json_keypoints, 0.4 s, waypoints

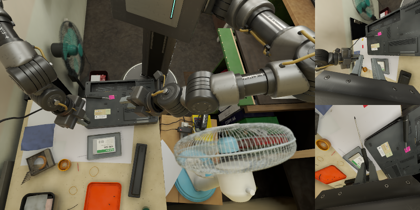R 573 -116 853, 1 26 -97, -99 -10 -3, 10. L 482 36 973, 0 -71 -71, 0 71 -71, 26. Base. Camera 681 157 1529, -38 -3 -92, -32 94 10
{"right": {"points": [571.7, -146.3, 969.1, 587.5, -114.1, 853.6, 557.9, -117.0, 852.6]}, "left": {"points": [482.7, 120.5, 1058.1, 482.4, 51.7, 957.2, 482.3, 19.4, 989.6]}, "base": [0.0, 0.0, 0.000]}

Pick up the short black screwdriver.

{"right": {"points": [525.0, -126.7, 994.7, 535.6, -66.7, 890.5, 515.1, -80.7, 883.6]}, "left": {"points": [482.2, 108.9, 1046.5, 482.5, 40.0, 945.6, 482.4, 7.7, 978.0]}, "base": [-0.5, 0.0, 0.000]}
